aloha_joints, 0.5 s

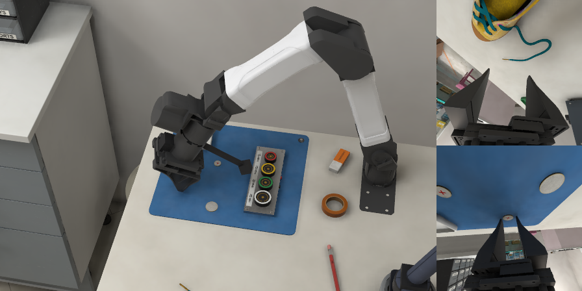R joints 14 18 110 22 90 -1, 461 -197 14, 48 13 -87, -26 97 0, 27. L joints -5 -9 116 53 87 34, 342 294 108, 35 -1 -94, -59 77 -23, 75. Camera 187 709 1195, 14 -65 -75, -98 -19 -2
[-0.094, -0.158, 2.029, 0.918, 1.525, 0.598, 1.00, 0.252, 0.318, 1.926, 0.381, 1.566, -0.012, 0.36]

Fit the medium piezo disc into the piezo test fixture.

[-0.094, -0.158, 2.029, 0.918, 1.525, 0.598, 1.00, 0.252, 0.318, 1.928, 0.374, 1.565, -0.011, 0.27]
